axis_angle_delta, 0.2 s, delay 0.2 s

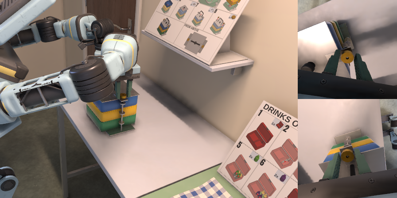R 548 -221 176, 1 0 -100, -100 9 -1, 33. L 549 -25 177, 1 0 -100, 55 84 1, 33. Base. Camera 46 -1097 711, 51 72 -48, 84 -54 9

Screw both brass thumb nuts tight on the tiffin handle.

right position: 0.0 0.0 0.0; rotation: -0.01 0.00 1.00 50.2; gripper: 4.2
left position: 0.0 0.0 0.1; rotation: -0.01 -0.01 1.00 50.3
base: 0.0 0.0 0.0
